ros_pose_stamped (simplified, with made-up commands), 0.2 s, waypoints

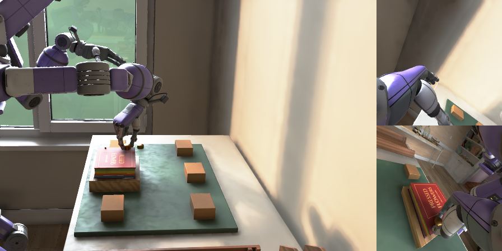R 500 -136 106, 0 0 -100, -89 -45 0, 9, tips 16 30 124, 15 65 125, 7 45 63, -10 43 55. L 504 267 309, 40 -80 -45, -90 -44 0, 96, tips 15 12 123, 21 -106 124, 4 -106 125, -13 -107 122. Base. Camera 262 -1482 625, 30 90 -31, 95 -30 5
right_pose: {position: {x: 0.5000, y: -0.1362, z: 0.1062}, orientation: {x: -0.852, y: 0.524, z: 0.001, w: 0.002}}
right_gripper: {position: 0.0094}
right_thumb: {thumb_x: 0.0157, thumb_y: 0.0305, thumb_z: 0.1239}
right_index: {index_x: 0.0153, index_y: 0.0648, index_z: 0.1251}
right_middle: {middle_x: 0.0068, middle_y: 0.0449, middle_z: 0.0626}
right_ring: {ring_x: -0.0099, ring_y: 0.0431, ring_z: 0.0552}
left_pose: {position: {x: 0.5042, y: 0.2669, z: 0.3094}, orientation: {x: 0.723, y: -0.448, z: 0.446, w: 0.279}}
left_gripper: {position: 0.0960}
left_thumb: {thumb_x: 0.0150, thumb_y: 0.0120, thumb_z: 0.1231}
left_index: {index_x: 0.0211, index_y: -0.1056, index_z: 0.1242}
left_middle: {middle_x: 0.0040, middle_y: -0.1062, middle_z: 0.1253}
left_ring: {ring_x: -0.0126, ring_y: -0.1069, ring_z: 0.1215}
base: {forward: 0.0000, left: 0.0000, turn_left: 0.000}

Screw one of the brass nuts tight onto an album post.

right_pose: {position: {x: 0.5000, y: -0.1362, z: 0.1062}, orientation: {x: -0.706, y: 0.709, z: 0.001, w: 0.002}}
right_gripper: {position: 0.0000}
right_thumb: {thumb_x: 0.0172, thumb_y: 0.0431, thumb_z: 0.1207}
right_index: {index_x: 0.0172, index_y: 0.0518, index_z: 0.1211}
right_middle: {middle_x: 0.0068, middle_y: 0.0450, middle_z: 0.0626}
right_ring: {ring_x: -0.0099, ring_y: 0.0432, ring_z: 0.0552}
left_pose: {position: {x: 0.5042, y: 0.2670, z: 0.3093}, orientation: {x: 0.723, y: -0.448, z: 0.446, w: 0.279}}
base: {forward: 0.0000, left: -0.0001, turn_left: 0.000}
